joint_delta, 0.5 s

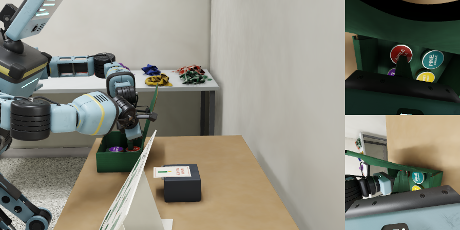R joints 118 44 -96 98 114 -36 31, 573 -76 128, 21 75 -63, 24 -67 -71, 0. L joints 122 15 -104 88 89 -75 72, 528 33 37, 5 0 -100, -2 -100 0, 0. Torso joints 365. Base. Camera 680 -1402 582, 1 96 -28, 100 -1 -1

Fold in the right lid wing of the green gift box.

R523546491553487481537500 L493499494500495505502500
